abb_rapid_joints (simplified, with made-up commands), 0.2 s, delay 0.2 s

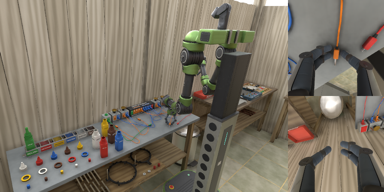R joints 24 12 131 -36 -104 -115, 482 -461 388, 43 -11 -90, 19 98 -3, 23, tips 0 -21 146, 12 19 147, -12 19 147. L joints -24 -6 89 31 -105 64, 329 65 18, -1 9 -100, -81 -59 -4, 21, tips 0 20 145, 12 -19 147, -12 -19 147. Torso joints 817. Base. Camera -673 1250 902, 71 -60 -38, -63 -78 5
T_ROB_R: MoveAbsJ [24.5,11.7,130.9,-35.6,-103.9,-115.1], v10, fine, tool0;
T_ROB_R: g_MoveTo 22.6;
T_ROB_R: Set_thumb [0.0,-20.6,145.7];
T_ROB_R: Set_index [11.5,19.2,146.6];
T_ROB_R: Set_middle [-11.5,19.2,146.7];
T_ROB_L: MoveAbsJ [-23.5,-5.6,88.7,30.7,-105.4,63.6], v10, fine, tool0;
T_ROB_L: g_MoveTo 21.5;
T_ROB_L: Set_thumb [0.0,19.6,145.3];
T_ROB_L: Set_index [11.5,-19.4,146.6];
T_ROB_L: Set_middle [-11.5,-18.5,146.5];
Set_torso [816.5];
Set_base [0.0,0.0,0.0];

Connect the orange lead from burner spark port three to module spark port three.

T_ROB_R: MoveAbsJ [24.4,11.8,130.8,-35.7,-104.0,-115.1], v10, fine, tool0;
T_ROB_R: g_MoveTo 22.9;
T_ROB_R: Set_thumb [0.0,-20.6,145.6];
T_ROB_R: Set_index [11.5,19.8,146.8];
T_ROB_R: Set_middle [-11.5,19.4,147.0];
T_ROB_L: MoveAbsJ [-23.6,-5.6,88.5,30.5,-105.0,63.5], v10, fine, tool0;
T_ROB_L: g_MoveTo 9.6;
T_ROB_L: Set_thumb [0.0,13.4,145.3];
T_ROB_L: Set_index [11.5,-12.4,146.6];
T_ROB_L: Set_middle [-11.5,-11.6,146.6];
